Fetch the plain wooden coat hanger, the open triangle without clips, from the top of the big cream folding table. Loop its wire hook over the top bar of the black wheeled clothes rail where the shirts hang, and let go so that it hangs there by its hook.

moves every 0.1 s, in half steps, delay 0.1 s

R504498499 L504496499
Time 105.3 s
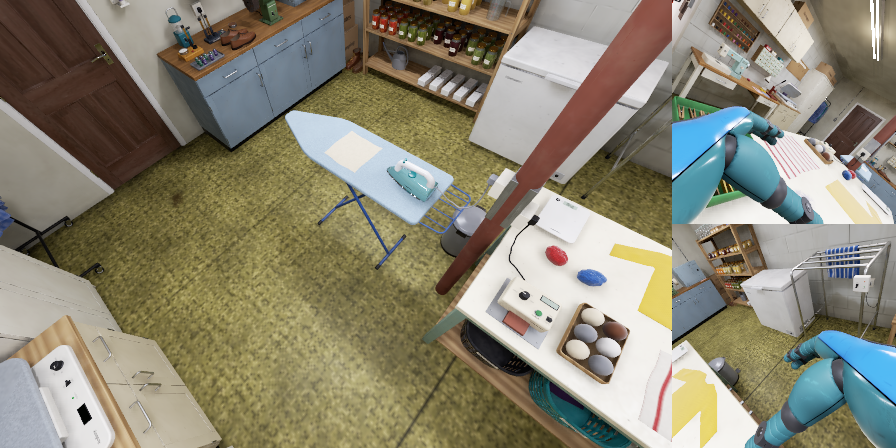C559 R985703279419557509528524593096t515488623i521606624m504606625e999614294 L925747181450514586587505549096t515512623i521394624m504394625e999715093

B500498503
B500494510
B500488520
B501482530
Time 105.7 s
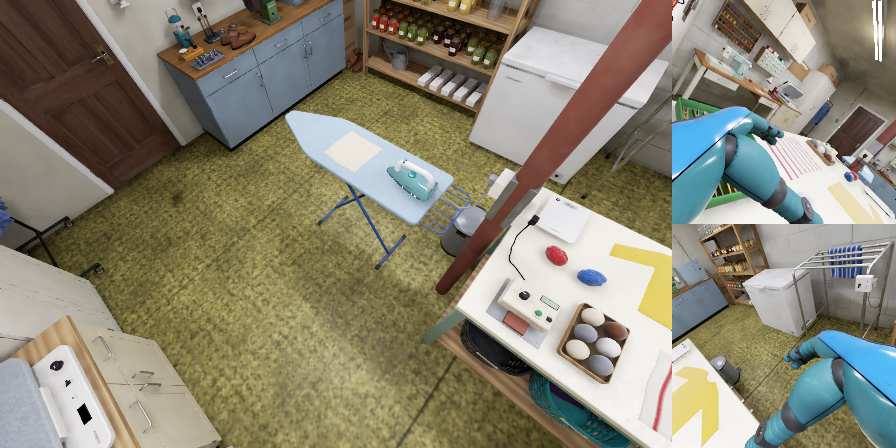C559 R984703277419558508526524594096t515488623i521606624m504606625e999614294 L926747179449514585586505551096t515512623i521394624m504394625e999715093

B501476539
L508494506 B501471548
B501466556
B502462562
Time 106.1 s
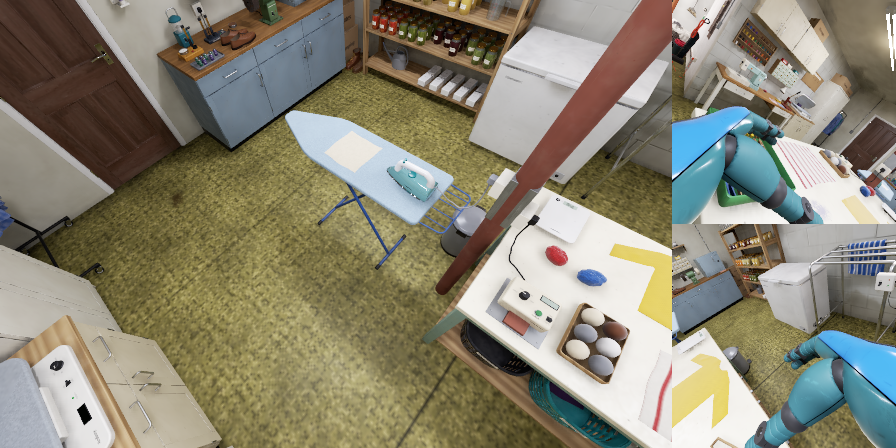C559 R981703275418558497514524596096t515488623i521606624m504606625e999614300 L937747170438514577579505562096t515512623i521394624m504394625e999715097

B503458569
B503456573
B504454577
B504452580
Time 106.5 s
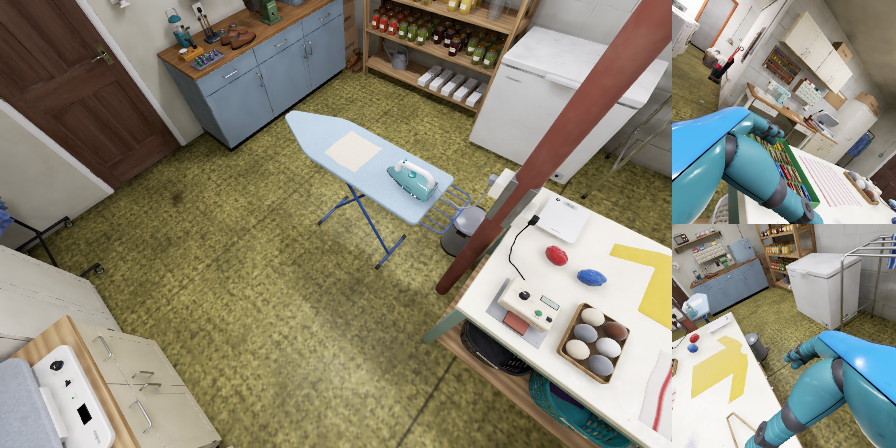C559 R976703271421558480493524597096t515488623i521606624m504606625e999614309 L955747159423514563564505577096t515512623i521394624m504394625e999715107

B504452580
B503452580
B503454577
B503455574
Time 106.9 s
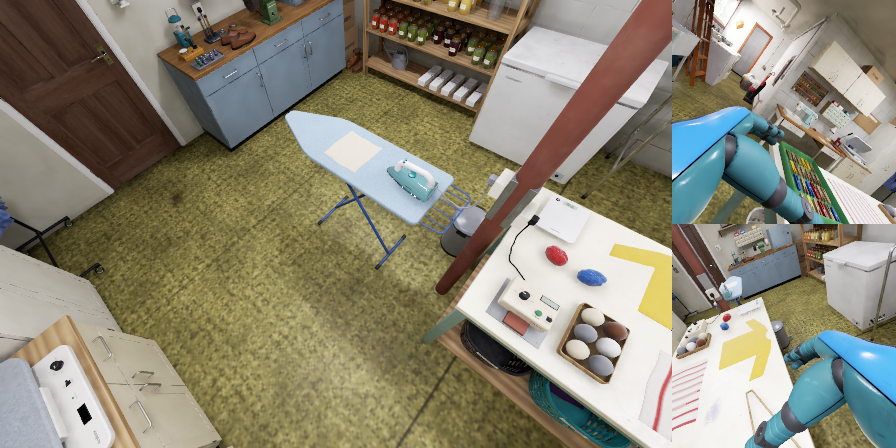C559 R972703264428558462470524592096t515488623i521606624m504606625e999614315 L979747151410514542543505590096t515512623i521394624m504394625e999715128

B503457571
R498498500 B503461566
B503464559
B502469551
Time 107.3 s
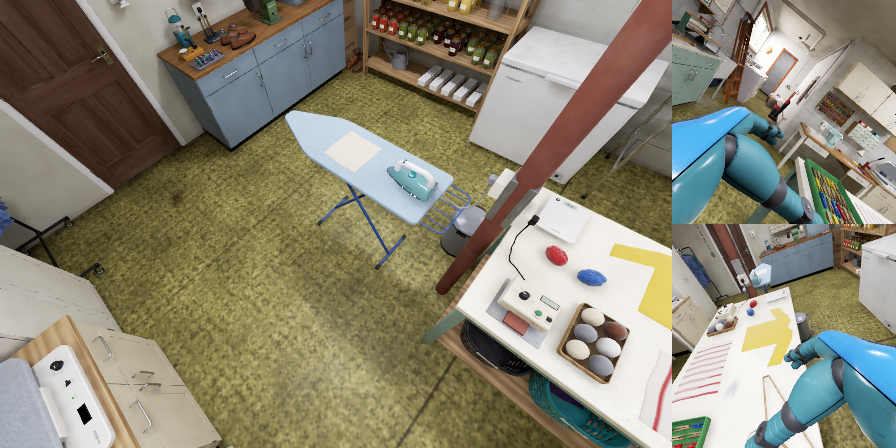C559 R970703258437557447452524584096t515488623i521606624m504606625e999614317 L999747148404514523524505597096t515512623i521394624m504394625e999715152

B501475542
B500480534
B500486524
B500492513
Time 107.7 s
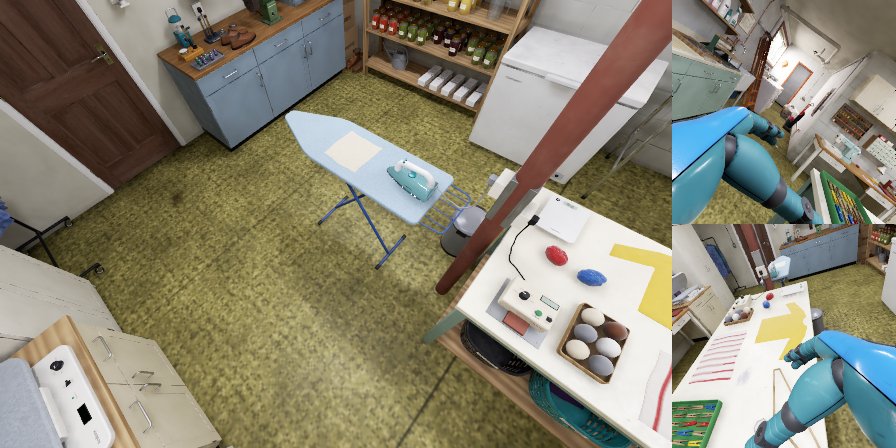C559 R968703255444557440442525578096t515488623i521606624m504606625e998614318 L999747149402514511512505599096t515512623i521394624m504394625e999715170

hold
hold
hold
hold
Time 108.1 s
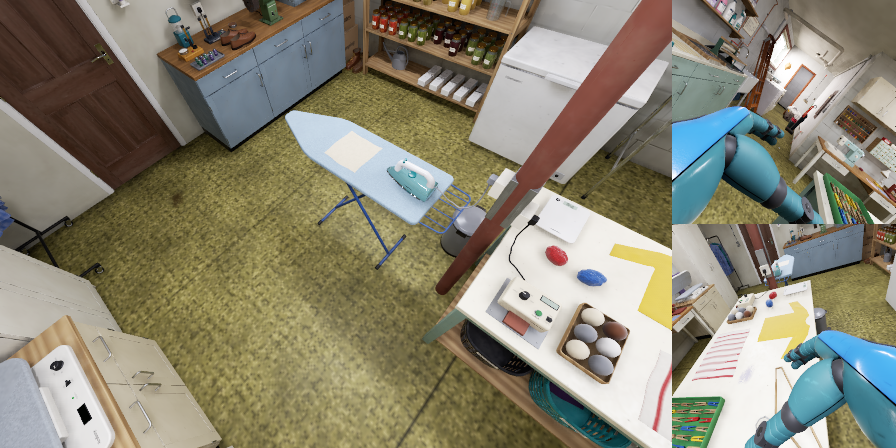C559 R968703254445557439441524577096t515488623i521606624m504606625e996614318 L999747149401514510510505599096t515512623i521394624m504394625e999715173

hold
hold
hold
Ri499500500m500496500
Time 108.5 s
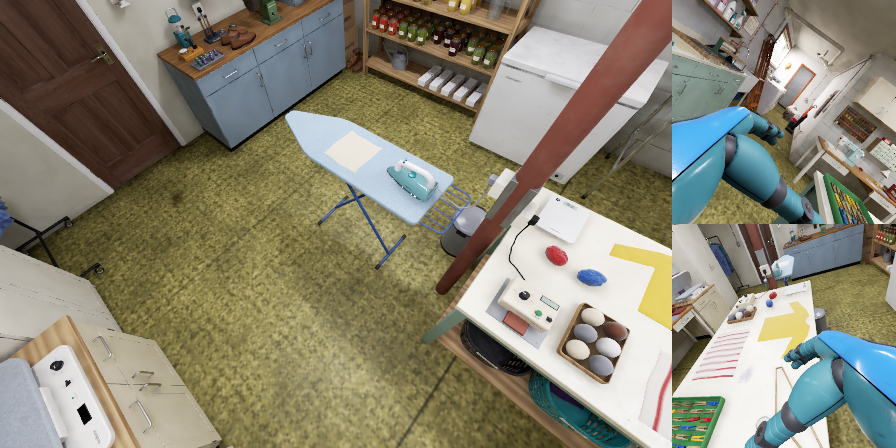C559 R969703253445558439441524577096t515488623i521606624m504606625e996614318 L999747148401514510510505599096t515512623i521394624m504394625e999715173

Ri497500500m500476497
Ri496500500m501450480
Ri495500500m502446456
Rm501468457
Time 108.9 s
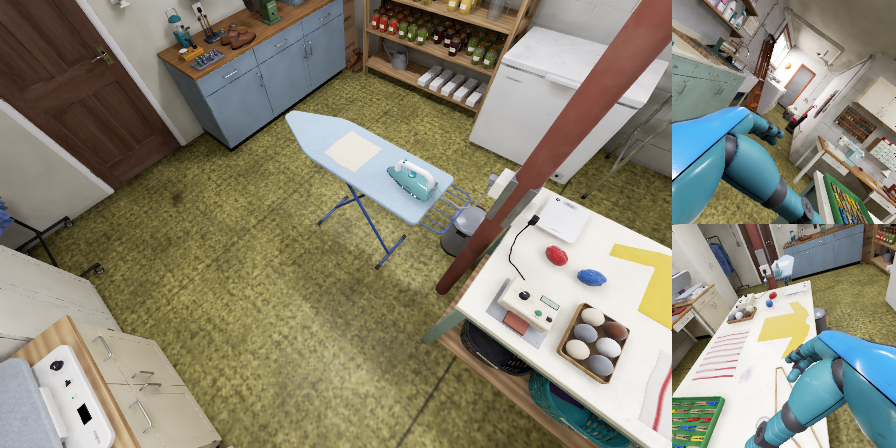C559 R969703253445558439441524577082t515488623i518605624m505565613e996614318 L999747149401514510510505599096t515512623i521394624m504394625e999715173

Rm501489475
hold
Rm501499495
hold
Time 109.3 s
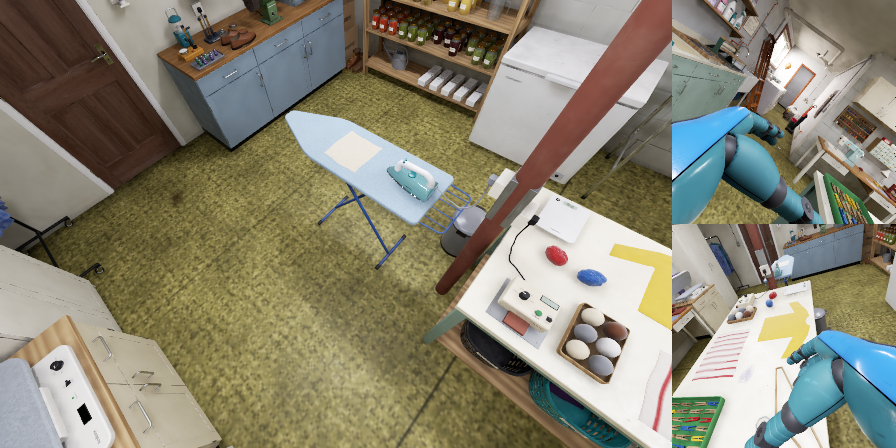C559 R969703254445558439441524577072t515488623i515605624m506544578e996614318 L999747149401514510510505599096t515512623i521394624m504394625e999715173

R502498501498500499500t500508502i500486502 L504500501500502500500
R501502496493504496500t500512501i500483498 L511514495497508497500
R500508490488508493500t500513501i500485496 L518530489493516496500
R496514484481514488500t500510498i501487484 L525544485490524492500
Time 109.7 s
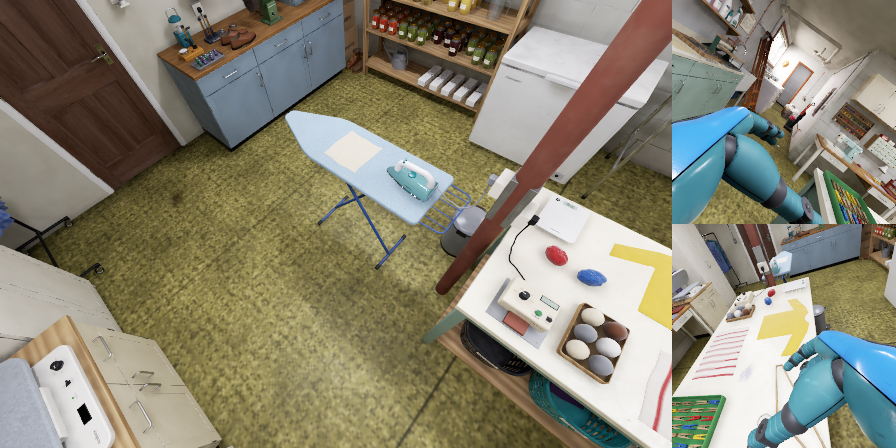C559 R968703253445557439443528577054t515497625i515589624m507544574e996614318 L999749148402515513514506599096t515512623i521394624m504394625e999714172

R495516481475518484500t500509492i501489485 L529552484488528486500
R493518481475520482500t500512484i501491489 L531554490487530483500
R493520481475520484500t500510485i501491497 L531552499489530482500
R494520483473520484500t501511490i501495500 L533552506491530480500
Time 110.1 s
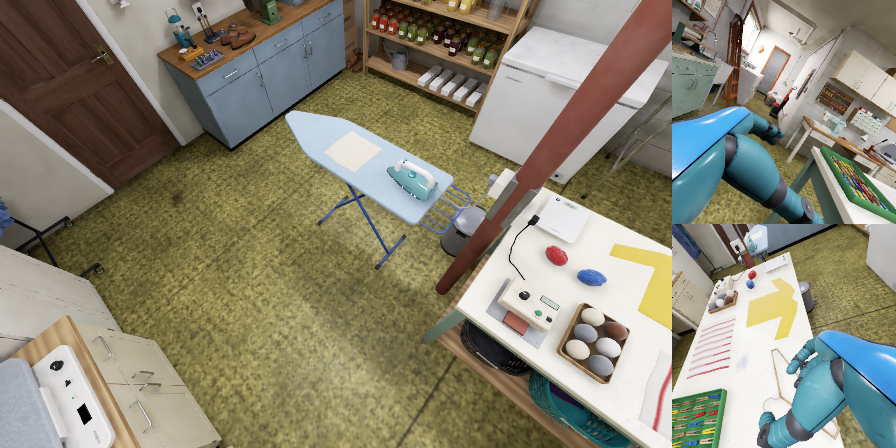C559 R967707248443553437457546578032t516513613i516575608m507544574e992619318 L999761146408526530534512593096t515512623i521394624m504394625e999705161

R494518485475520482500t501511496i500495500 L534550512490528478500
R493518487475520482500i500498500 L535552516489526474500
R492516485475522484500t500503499i501492498m500500499 L538554519487524474500
R493516487475522484500i500498500m499500500 L541556523487522472500
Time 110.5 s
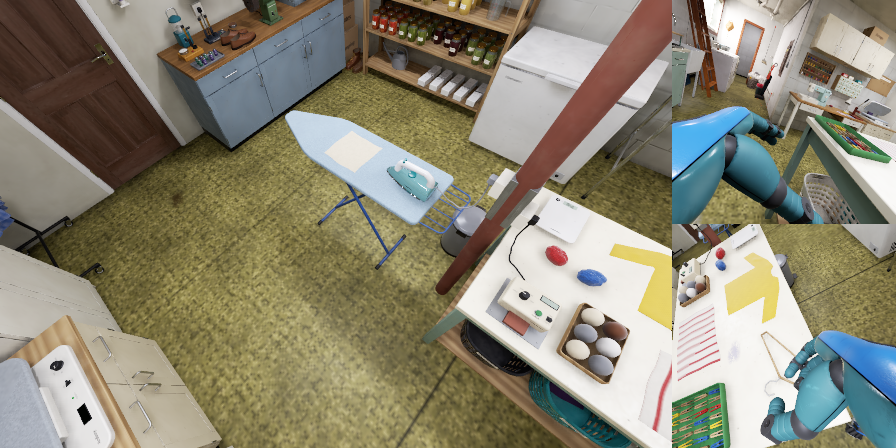C559 R965711244440549436475564573017t517524607i517569608m507544574e989625319 L999773148421543545553510584096t515512623i521394624m504394625e999697150

R495516487477522481500t500501500 L541556525486522470500
R493518487477522481500t500502499i500498499 L542556527486520470500
R493516487477524483500t500499500i500501500 L544556528486520470500
R493516489477524483500t501501500 L545556532484518471500
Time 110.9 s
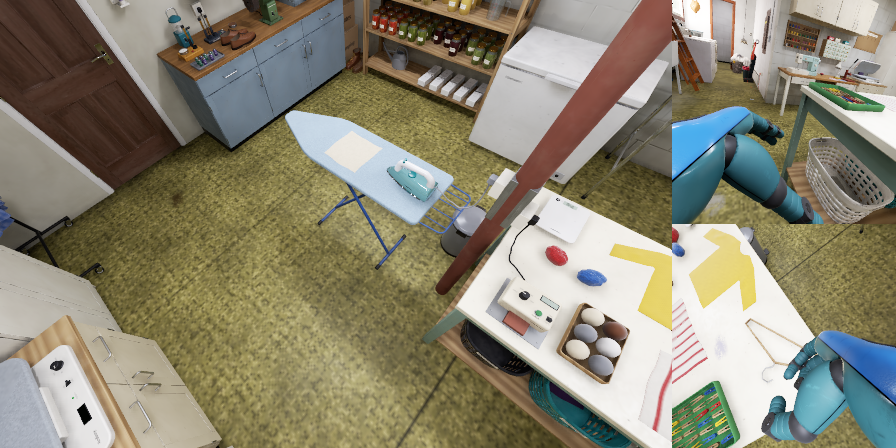C559 R963715241436546439495577563014t517525606i517566607m506544574e986631320 L999786153439561550567506574096t515512623i521394624m504394625e999694147

R491516490479524483500 L544554534483518471500
R492516492479524481500 L545554538481518472500
R492516494479524483500 L543550541481518474500
R492514494479524483500 L542546543481518474500
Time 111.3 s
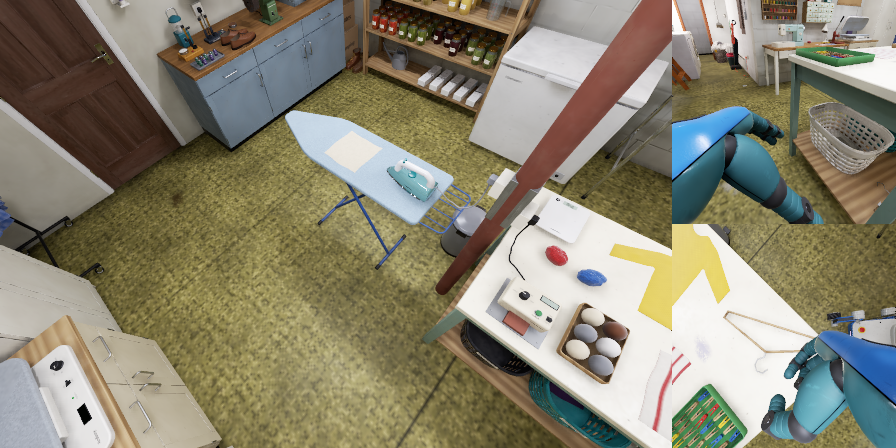C559 R960719239432546444516585550015t518526606i517568607m506544574e983636321 L999799160460578548576500565096t515512623i521394624m504394625e999697151

R492514494479524483500 L540542544481518474500
R491516496481524480500 L538540546481518472500
R491516496481524482500 L535536549481520474500
R491514496481526482500 L533530551481520474500
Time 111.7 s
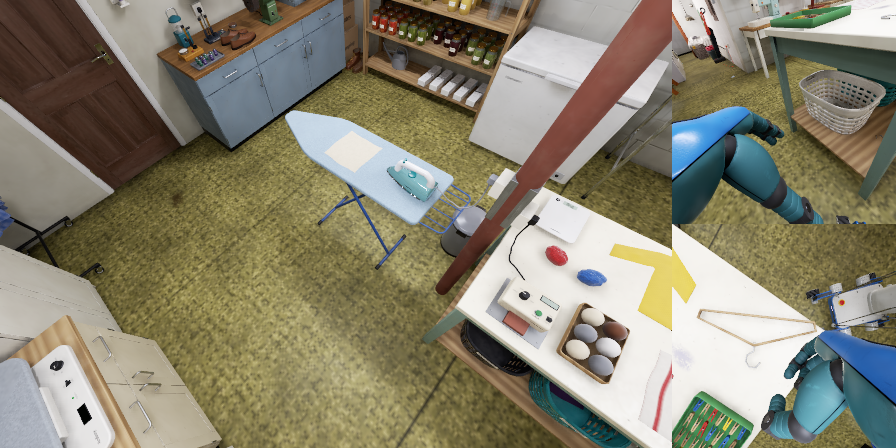C559 R958723237428548449535587534014t518526606i517568608m506544574e982642323 L999808169481589541583492555096t515512623i521394624m504394625e999706167

R489516497481526482500 L532526552481522474500
R489516497481526482500 L528520553483522475500
R489516499483526482500 L524514556485524475500
R489514499483526482500 L520508557485524475500
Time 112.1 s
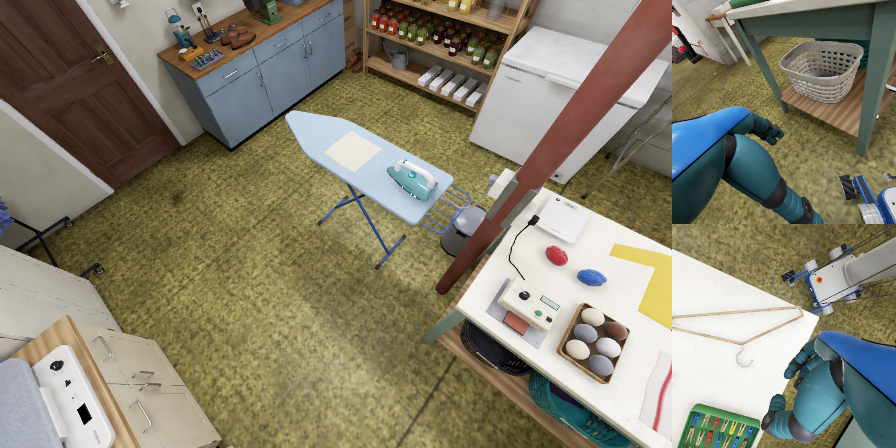C559 R956727236426551457551585514014t518526606i517568608m506544574e980648325 L999814179504595531589483542096t515512623i521394624m504394625e999713184

R492514500483524482500 L517502553488522476500
R492512502486520485500 L513498544491518482500
R495506503491514490500 L510496531495514487500
R499502502 L506496517
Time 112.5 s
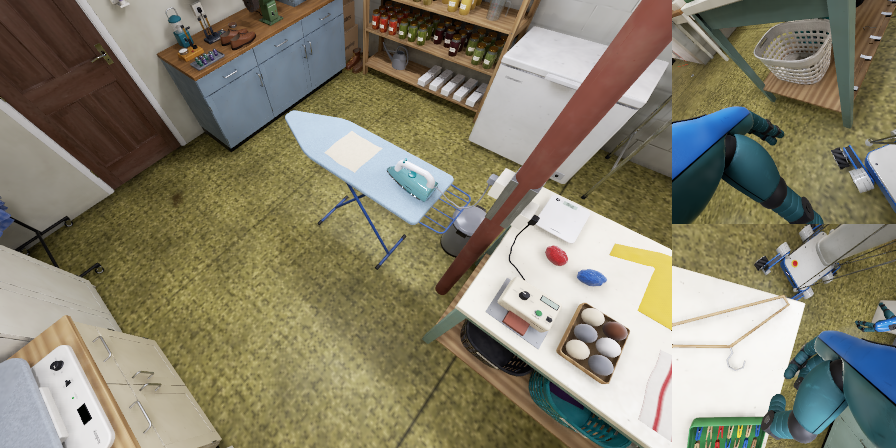C559 R953730236426556463562579496014t518526606i517568608m506544574e980653327 L999815188522595521591472531096t515512623i521394624m504394625e999716193

hold
L502498501500500500500
hold
hold
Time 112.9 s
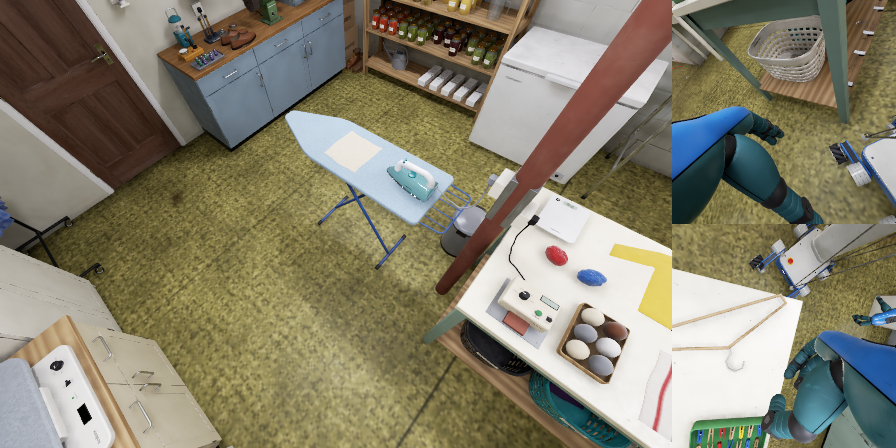C559 R953730236426557464563578495014t518526606i517568608m506544574e980654327 L999815190524595520591470529096t515512623i521394624m504394625e999716193

hold
R502496501
R505494503 L502496501
hold
hold
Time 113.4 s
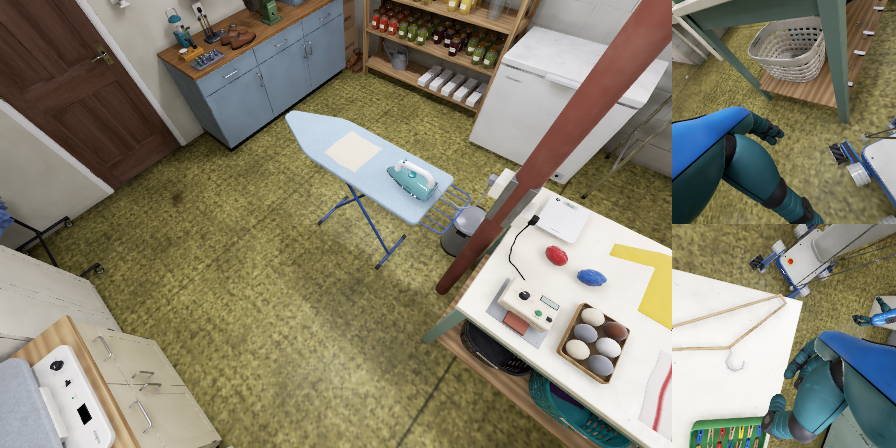C559 R953730237426557464562578495014t518526606i517568608m506544574e980654328 L999815190524595520591470529096t515512623i521394624m504394625e999716193

hold
hold
R502498501498502499500
R500502498495508495500
R495506497489516490500
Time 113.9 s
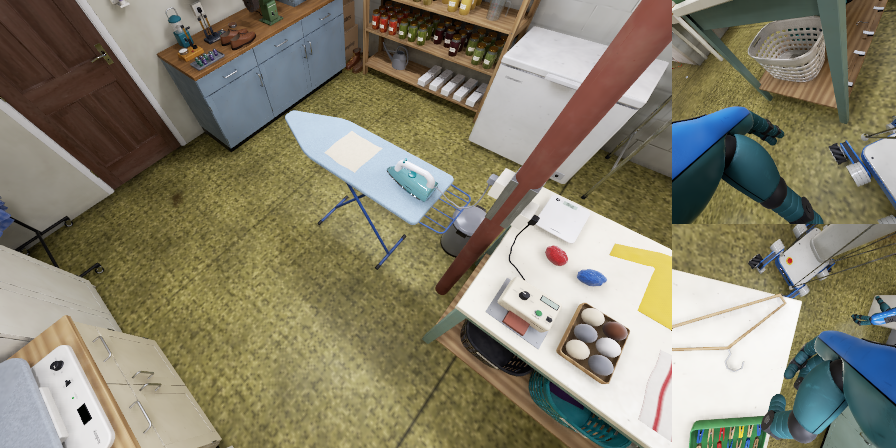C559 R953730236426557464563577493014t518526606i517568608m506544574e980654328 L999815190524595520591470529096t515512623i521394624m504394625e999716193

R492512494483524482500e497542513
R486518493477536475500e498560517 Le500502508
R481528497473546468500e500576523
R474532502470554462500e506588525
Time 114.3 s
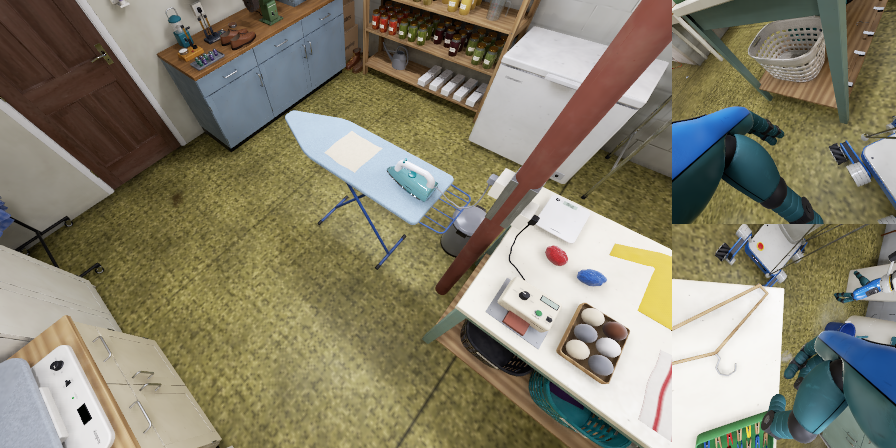C559 R951734235428564472570565470015t518526606i517568608m506544574e979661330 L999815190524595520591470529096t515512623i521394624m504394625e999716194

R468538510467562457500e512596532 Le500500500
R464546521465568451500e521602536
R461556534466570447500e528604536
R458558548468572446500e536598538
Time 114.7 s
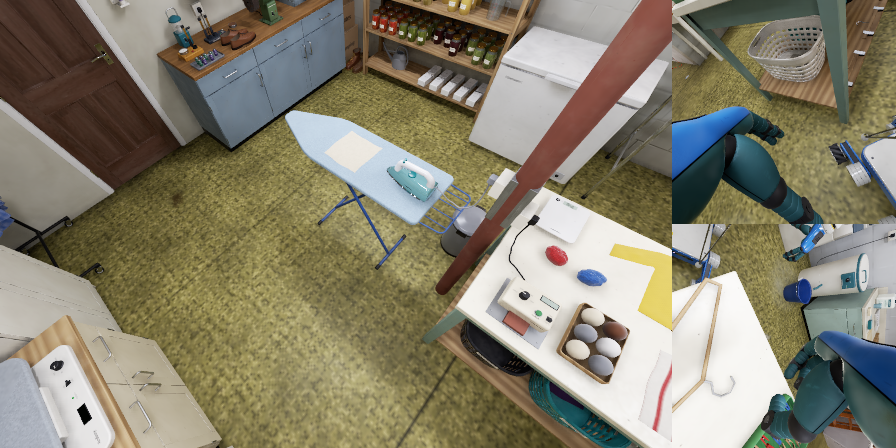C559 R944744238443581485562531428015t518526606i517568608m506544574e981681336 L999815190524595520591470529096t515512623i521394624m504394625e999717194

R459570560470576446500e547602538
R466572568472574447500e550592537
R474574577475570451500e552580534
R480570577479562456500e551568532
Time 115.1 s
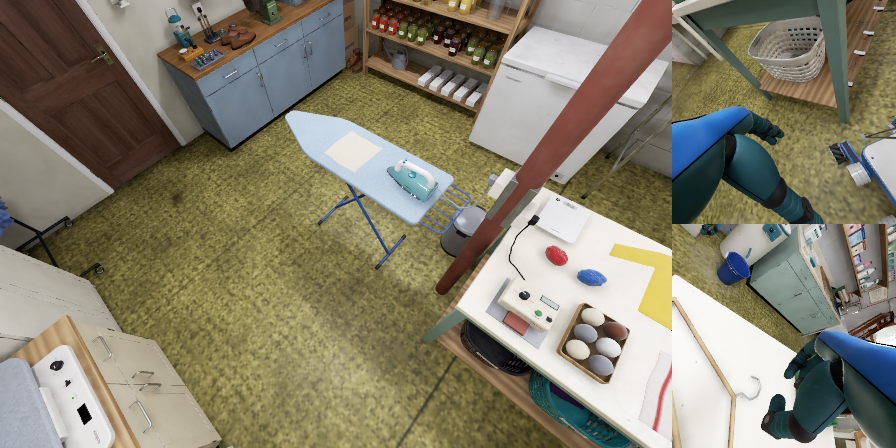C559 R937759251472595490521496402015t518526606i517568608m506544574e990701343 L999815190524595520591470529096t515512623i521394624m504394625e999716194

R485564572483554463500e548556525
R492552560486542470500e540544519
R497538546490530478500e531530515
R501524529495520487500e519518510
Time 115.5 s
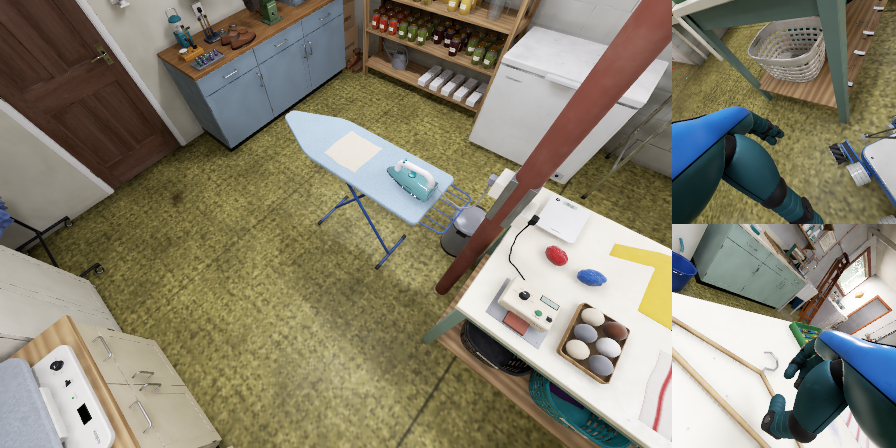C559 R935772264493599484483483403015t518526606i517568608m506544574e999712348 L999815190524595520591471529096t515512623i521394624m504394625e999716194

R501508512
R502498501500502500500
hold
hold
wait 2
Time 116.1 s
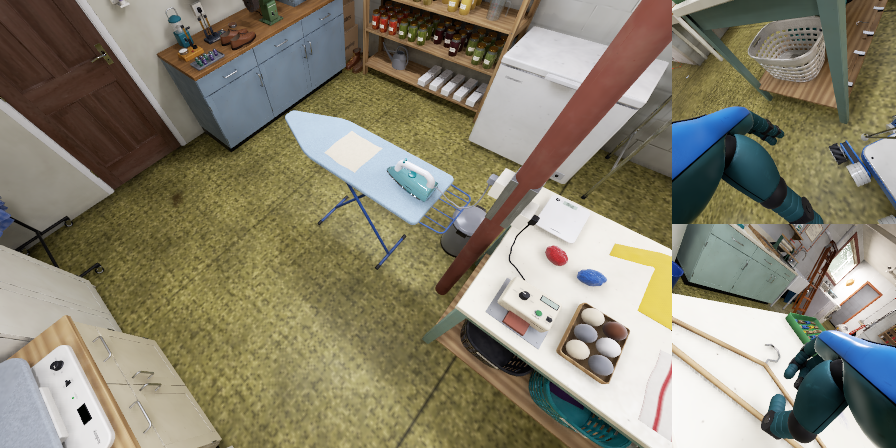C559 R935774267496599483476483405015t518526606i517568608m506544574e999715350 L999815190524595520591470529096t515512623i521394624m504394625e999717194

hold
R501496498
hold
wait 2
R502522493
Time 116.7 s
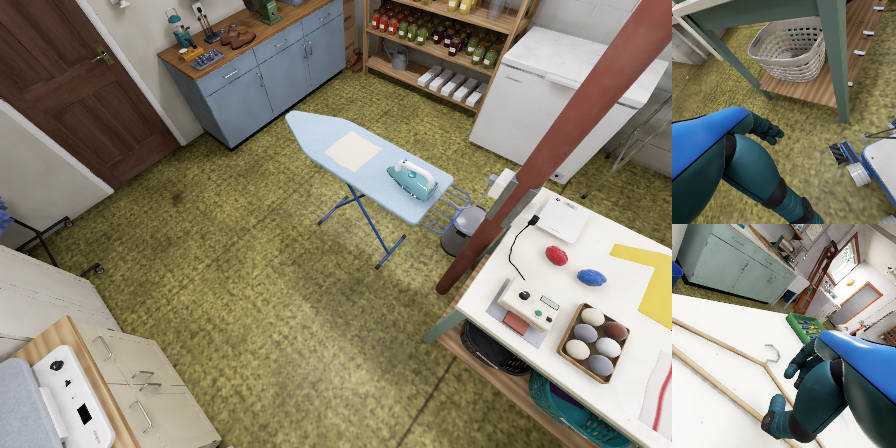C559 R935774267496599483476483404015t518526606i517568608m506544574e999715349 L999815190524595520591470529096t515512623i521394624m504394625e999717194

R502550485
R501564481
R499562480
R500560484
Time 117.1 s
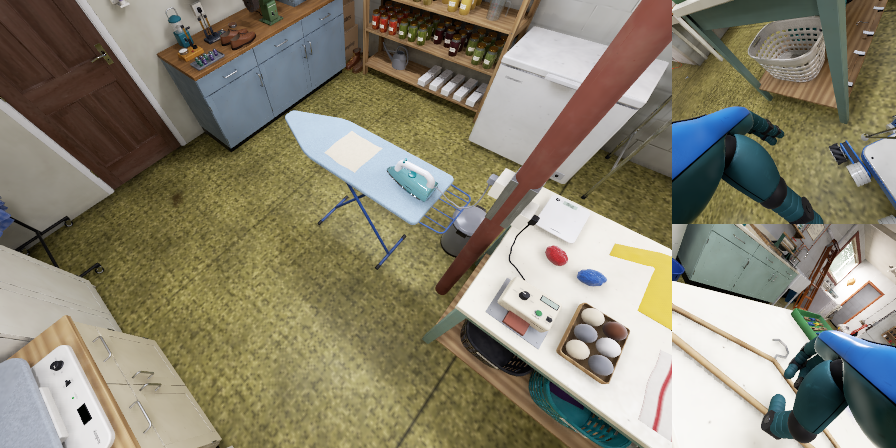C559 R935784264496599483476483404015t518526606i517568608m506544574e999719345 L999815190524595520591471529096t515512623i521394624m504394625e999717194

R501556487
R503546495
R504536499
R502524500
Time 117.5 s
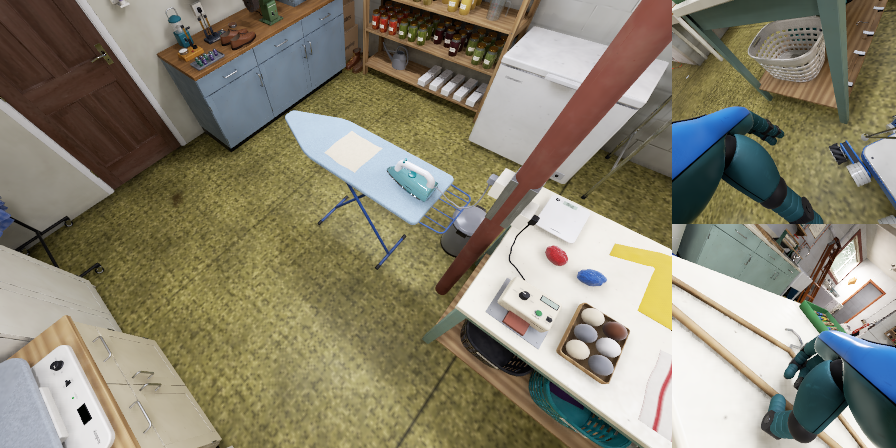C559 R935796262496599483476483404015t518526606i517568608m506544574e999724337 L999815190524595520591470529096t515512623i521394624m504394625e999717194

R502516500
R502514501500498500500
Rt500504501i500495500
hold
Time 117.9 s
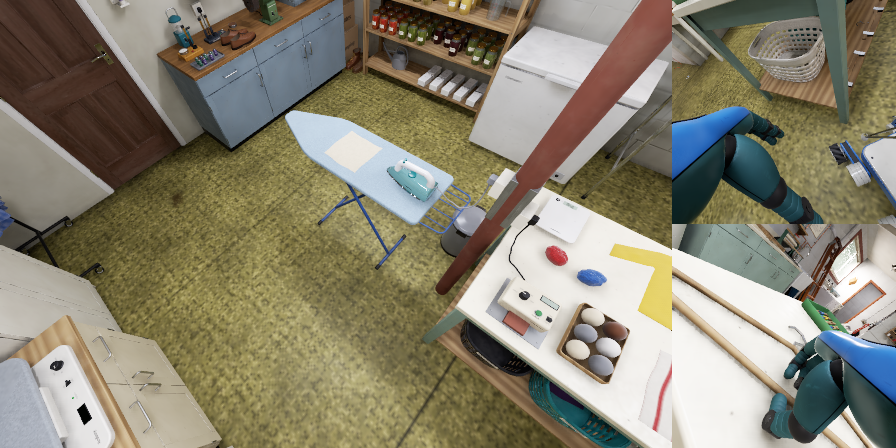C559 R935797262496599483476483404014t517527605i517567608m506544574e999725334 L999814190524595520591471529096t515512623i521394624m504394625e999716194

Ri500495500
R501512498498500500500i501495500
Rt500503501i501495500
Ri501495500
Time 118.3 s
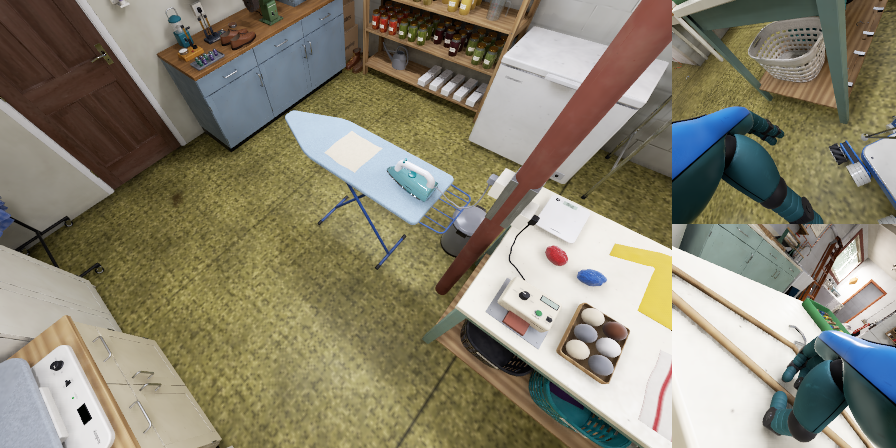C559 R935797262495599484476483404008t518530605i518561608m506544574e999725335 L999814190524595520591471529096t515512623i521394624m504394625e999717194

Rt500498502i500495500
Ri500495500
Ri501495500
Ri501495499
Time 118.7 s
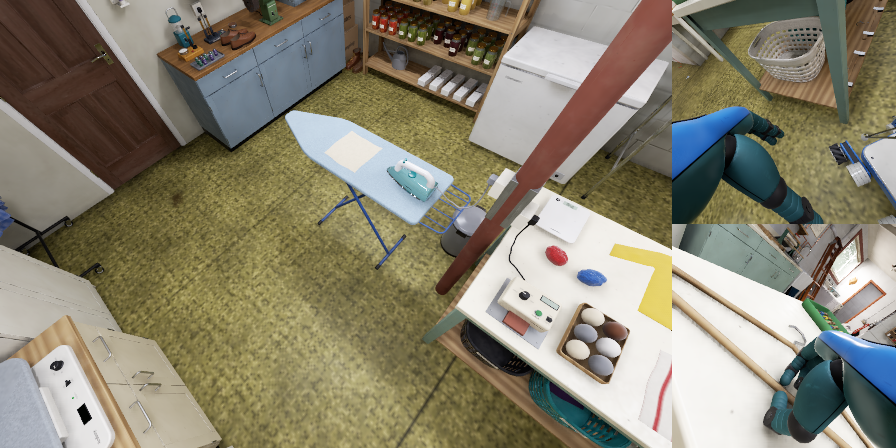C559 R935797262495599484476483404005t518530605i519556608m506544574e999725335 L999814190524595520591471529096t515512623i521394624m504394625e999717194

Rt501505500i501496497m501500499
Rt501513496i502490493m501500497
Rt502519492i503485489
Rt502519490i504483487m500500497
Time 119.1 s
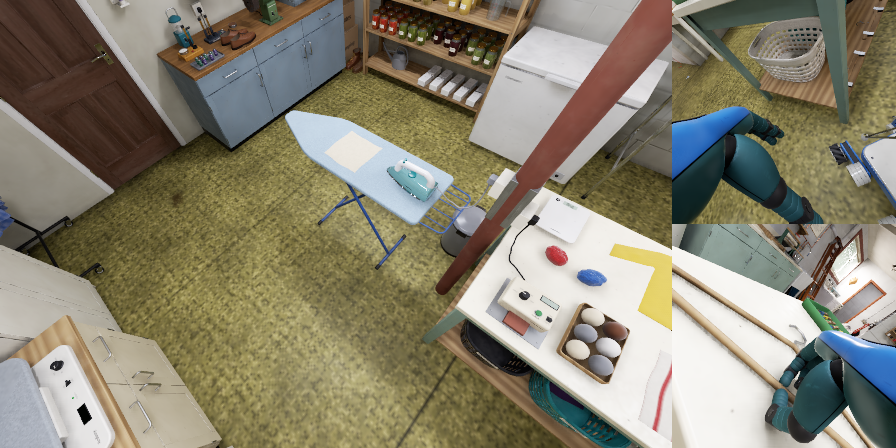C559 R935797262495599484476483404000t518534605i519553607m507544572e999725334 L999814190524595520591471529096t515512623i521394624m504394625e999717194

Rt502519490i504481486m500500497
Rm500500497
Ri504480485m500500497
R503502497m500500497
R503494497
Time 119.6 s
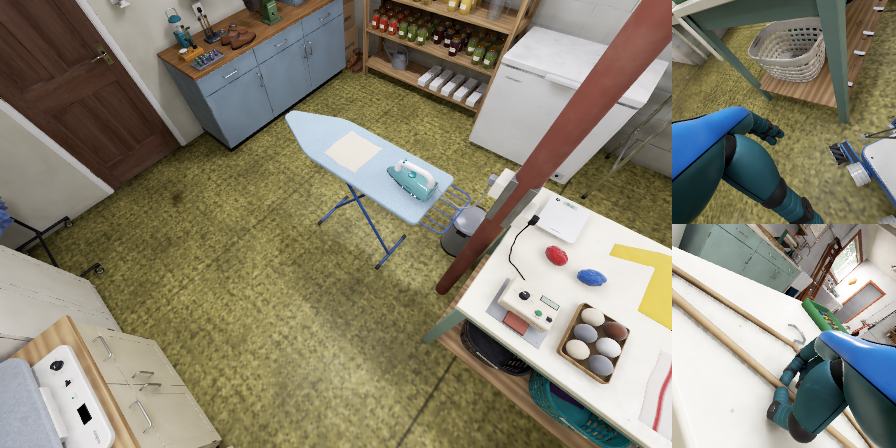C559 R935797262495598483476483404000t518535605i519553608m507544567e999725334 L999814190524595520591471529096t515512623i521394624m504394625e999717194

R501486498m500500497
R502474500
R502456501
R504442501i504481485m500501498e490474533
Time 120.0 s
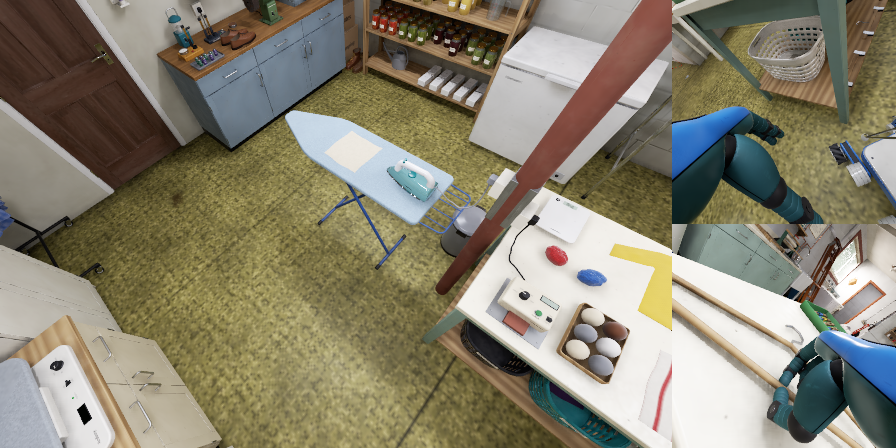C559 R935794261496598483476483404000t518535606i519553608m507544564e999724336 L999815190524595520591470529096t515512623i521394624m504394625e999717194

R502434501
R502436501
R502458500
R502480500
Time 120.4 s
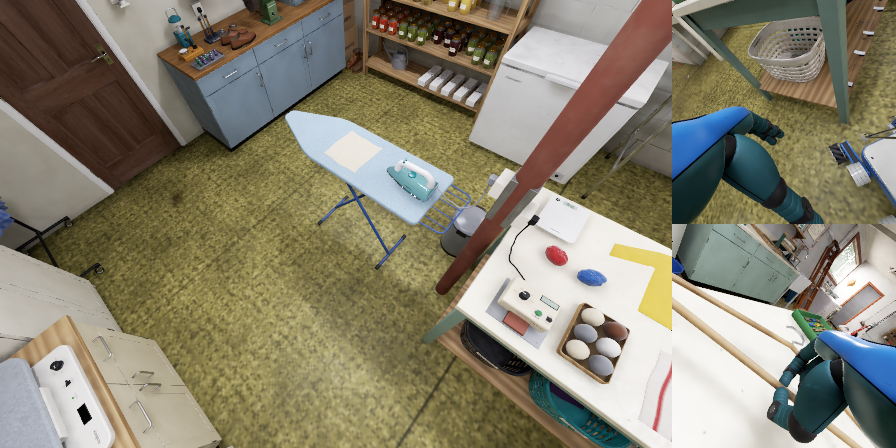C559 R935782262495598483476483404000t518535606i519553608m507545562e999719343 L999814190524595520591470529096t515512623i521394624m504394625e999717194

hold
hold
hold
R516484496500504500500
R533468494501510498500
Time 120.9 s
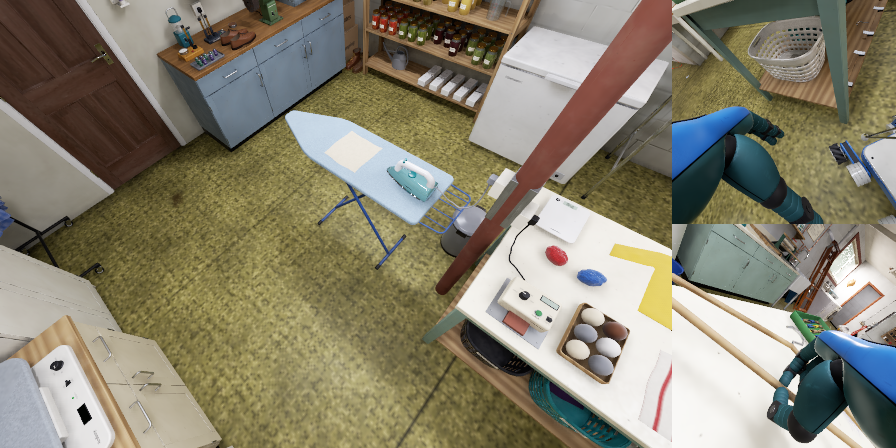C559 R935781261496598483476483404000t518535606i519553608m507545562e999718343 L999815190524595520591470529096t515512623i521394624m504394625e999717194

R551454491503520497500
R564448490502526500500
R568454491502532501500
R565464494500536502500
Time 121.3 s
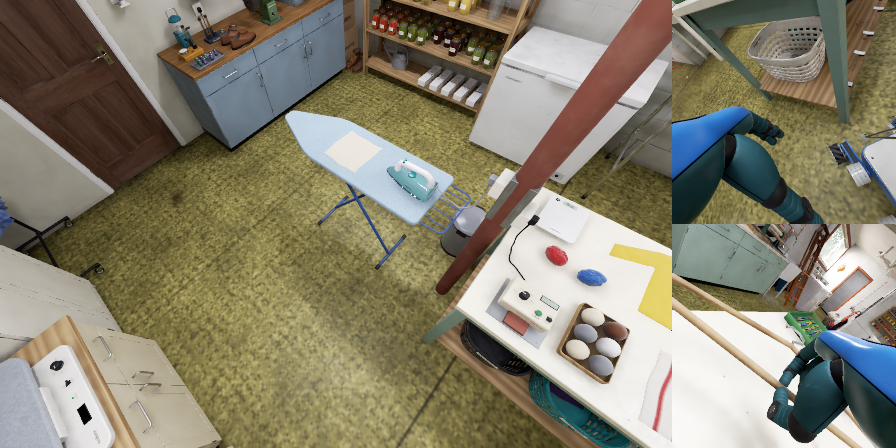C559 R945773260494599486462485409000t518535606i519553608m507545562e999715352 L999815190524595520591470529096t515512623i521394624m504394625e999717194

R559476496499536504500
R554484495498536507500
R558488492496536507500
R561492489492538508500
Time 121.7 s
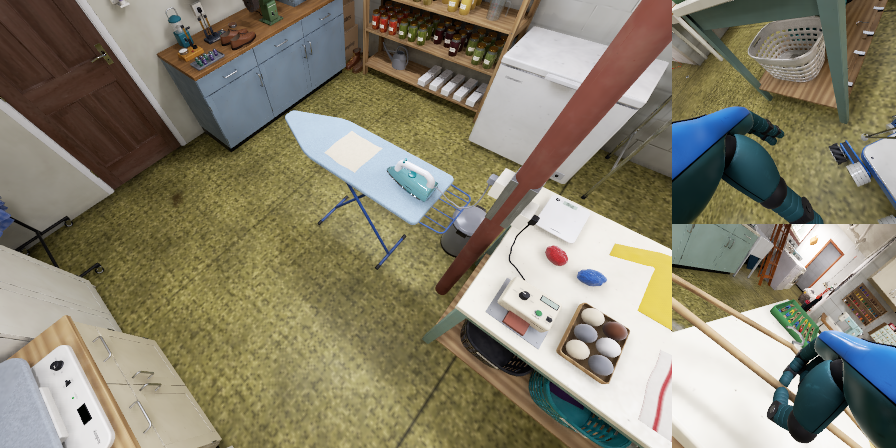C559 R957768259487598488441482421000t518535606i519553608m507545562e999721358 L999815190524595520591470529096t515512623i521394624m504394625e999717194

R566494485490536509500
R573494480488534509500
R581492469485534508500
R584492465485530506500
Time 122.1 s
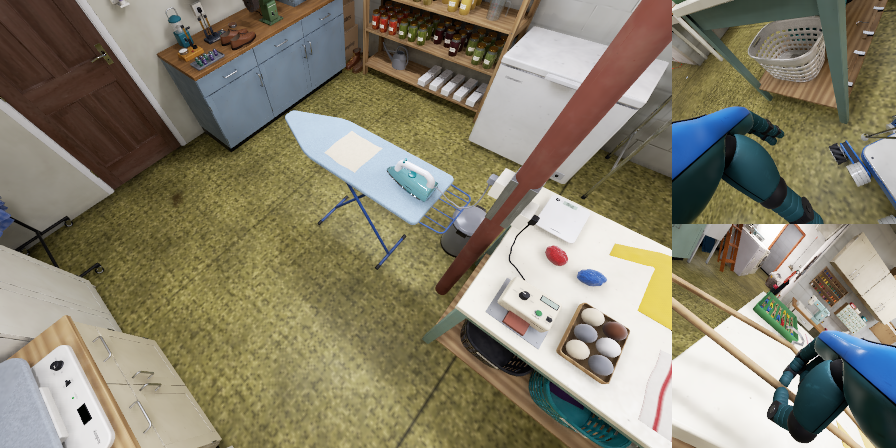C559 R970767255479596484425473440000t518535606i519553608m507545562e999736354 L999814190524595520591470529096t515512623i521394624m504394625e999717194

R574492467487524505500
R555492474491518504500
R529494484
hold
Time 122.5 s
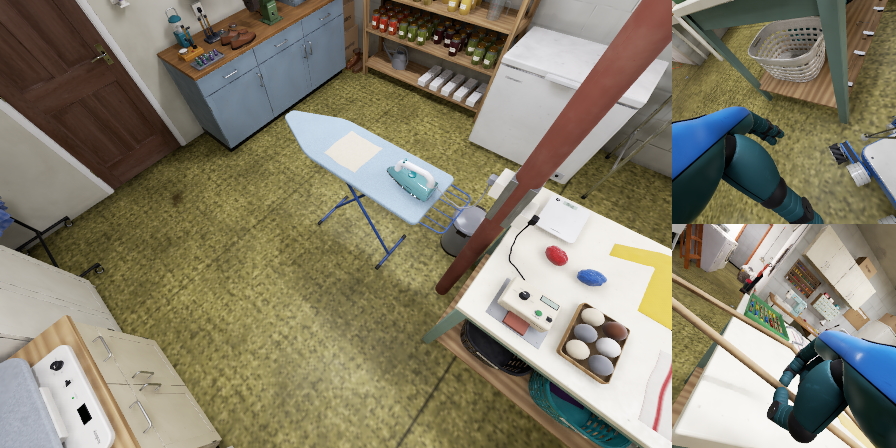C559 R984766249473594480417466456000t518535606i519553608m507545562e999746344 L999815190524595520591471529096t515512623i521394624m504394625e999717194

R500498500500500500500
hold
R500498502
hold
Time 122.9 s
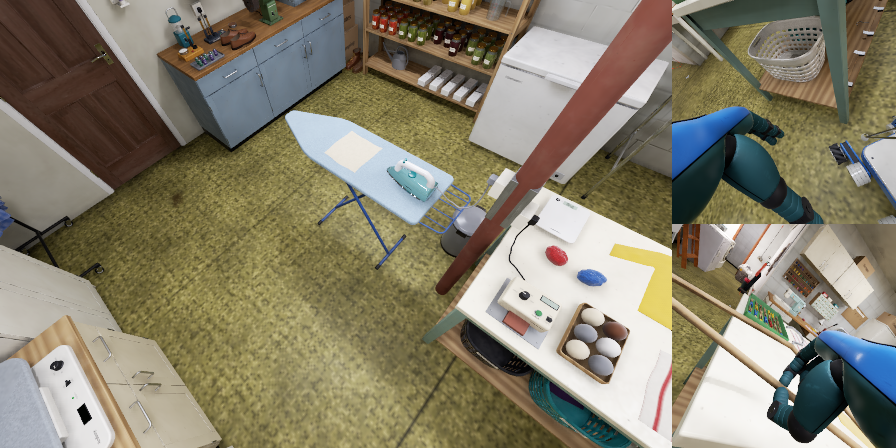C559 R984766248473594480417466456000t518535606i519553608m507545562e999747343 L999815190524595520591471529096t515512623i521394624m504394625e999717194

hold
R499500502
hold
hold
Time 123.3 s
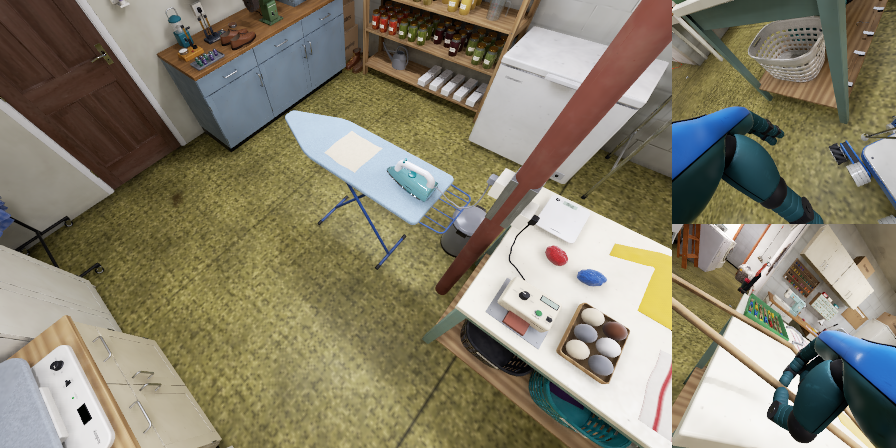C559 R984766249473594480417466456000t518535606i519553608m507545562e999747343 L999815190524595520591471529096t515512623i521394624m504394625e999717194

hold
hold
B497494496
B491483489
B485471481
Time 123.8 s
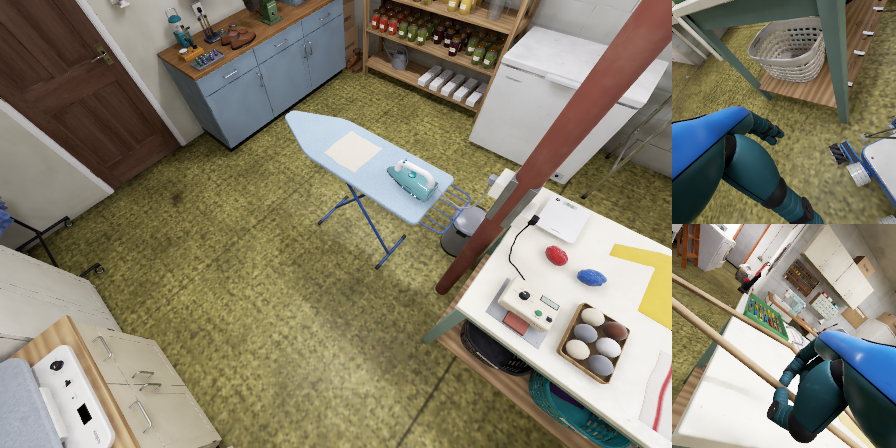C559 R984766249473594480417467456000t518535606i519553608m507545562e999746344 L999815190524595520591470529096t515512623i521394624m504394625e999717195

B479460475
B475452470
B473448466
B471446464
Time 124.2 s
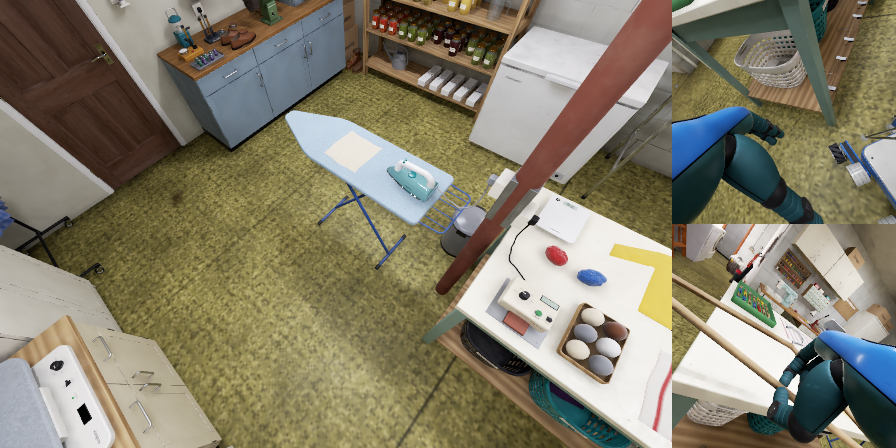C559 R990766273472594482414467462000t518535606i519553608m507545562e999746365 L999815209526595519593470522096t515512623i521394624m504394625e999717209

B471447464
B473451467
B476457471
B481465477
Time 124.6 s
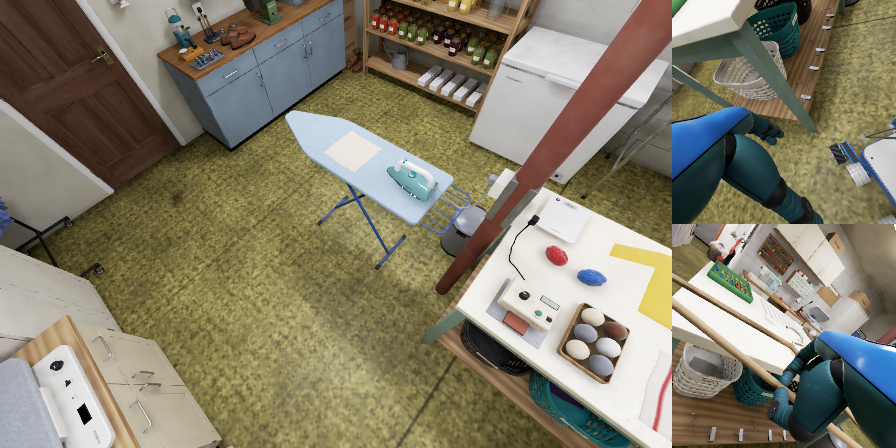C559 R999766309470594485410466472000t518535606i519553608m507545562e999746389 L999814236527595515595471513096t515512623i521394624m504394625e999717226

B488476484
B494488492
B499496498
B504499500
